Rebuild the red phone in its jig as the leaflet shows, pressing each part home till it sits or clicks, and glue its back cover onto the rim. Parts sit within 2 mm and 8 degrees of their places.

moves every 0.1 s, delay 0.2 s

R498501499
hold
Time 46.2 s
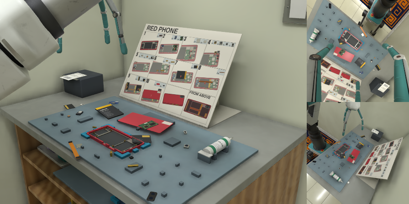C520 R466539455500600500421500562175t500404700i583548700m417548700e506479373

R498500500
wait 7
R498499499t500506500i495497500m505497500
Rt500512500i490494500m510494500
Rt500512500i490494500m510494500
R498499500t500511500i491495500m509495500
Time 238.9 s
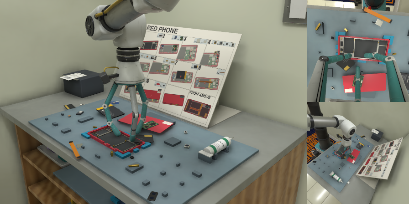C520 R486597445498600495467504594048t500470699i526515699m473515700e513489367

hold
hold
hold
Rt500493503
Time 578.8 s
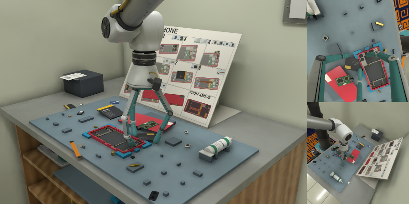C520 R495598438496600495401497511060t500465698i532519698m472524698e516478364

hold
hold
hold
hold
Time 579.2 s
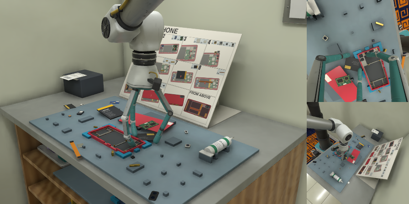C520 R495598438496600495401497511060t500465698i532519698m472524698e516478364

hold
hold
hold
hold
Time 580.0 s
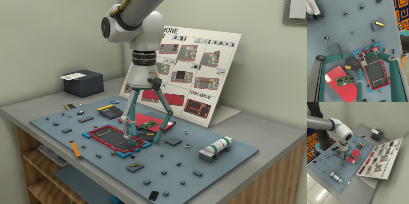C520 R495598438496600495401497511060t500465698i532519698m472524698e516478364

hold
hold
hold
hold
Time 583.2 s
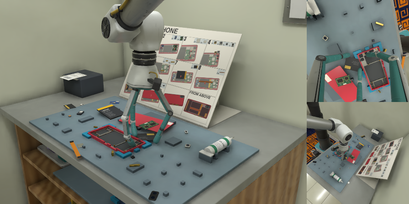C520 R495598438496600495401497511060t500465698i532519698m472524698e516478364

hold
hold
hold
hold
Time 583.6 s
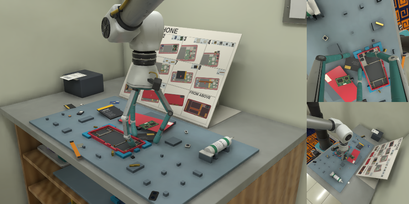C520 R495598438496600495401497511060t500465698i532519698m472524698e516478364

hold
hold
hold
hold
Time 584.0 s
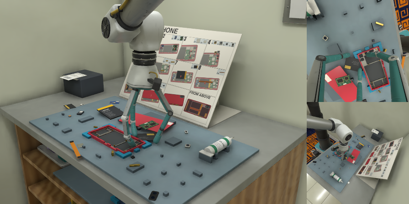C520 R495598438496600495401497511060t500465698i532519698m472524698e516478364

hold
hold
hold
hold
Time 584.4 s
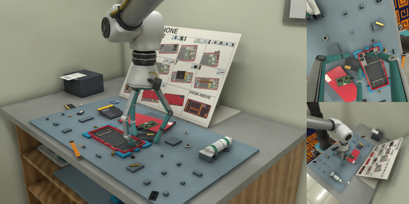C520 R495598438496600495401497511060t500465698i532519698m472524698e516478364

hold
hold
hold
hold
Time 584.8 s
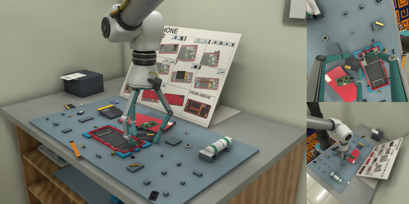C520 R495598438496600495401497511060t500465698i532519698m472524698e516478364

hold
hold
hold
hold
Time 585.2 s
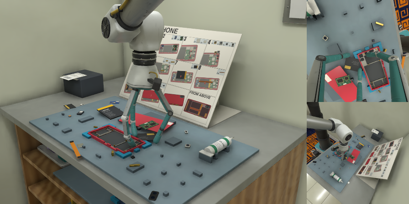C520 R495598438496600495401497511060t500465698i532519698m472524698e516478364

hold
hold
hold
hold
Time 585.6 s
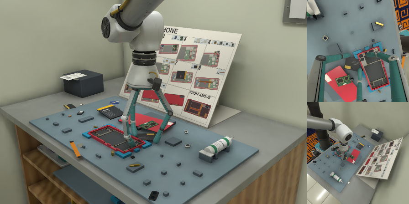C520 R495598438496600495401497511060t500465698i532519698m472524698e516478364

hold
hold
hold
hold
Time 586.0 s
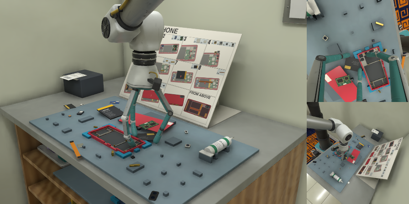C520 R495598438496600495401497511060t500465698i532519698m472524698e516478364

hold
hold
hold
hold
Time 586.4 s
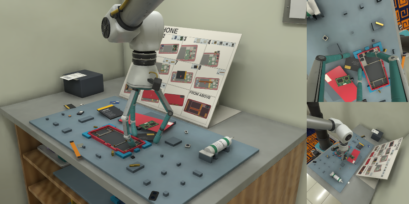C520 R495598438496600495401497511060t500465698i532519698m472524698e516478364

hold
hold
hold
hold
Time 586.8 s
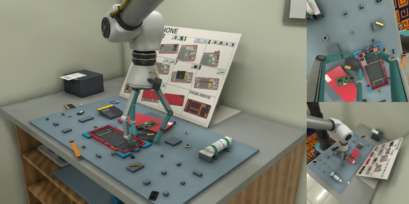C520 R495598438496600495401497511060t500465698i532519698m472524698e516478364

hold
hold
hold
hold
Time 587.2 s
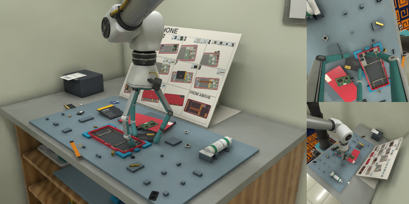C520 R495598438496600495401497511060t500465698i532519698m472524698e516478364

hold
hold
hold
hold
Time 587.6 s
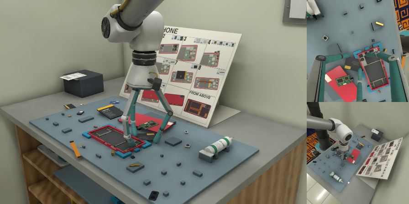C520 R495598438496600495401497511060t500465698i532519698m472524698e516478364

hold
hold
hold
hold
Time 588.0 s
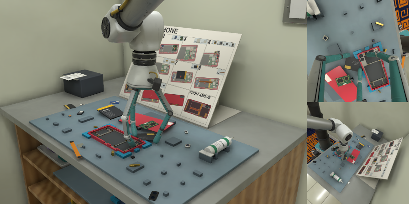C520 R495598438496600495401497511060t500465698i532519698m472524698e516478364

hold
hold
hold
hold
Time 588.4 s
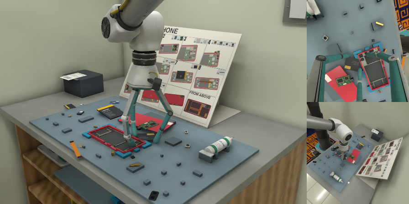C520 R495598438496600495401497511060t500465698i532519698m472524698e516478364

hold
hold
hold
hold
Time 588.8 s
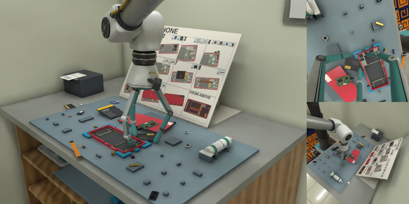C520 R495598438496600495401497511060t500465698i532519698m472524698e516478364

hold
hold
hold
hold
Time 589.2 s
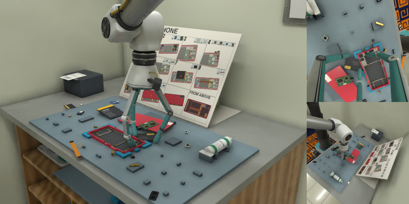C520 R495598438496600495401497511060t500465698i532519698m472524698e516478364

hold
hold
hold
hold
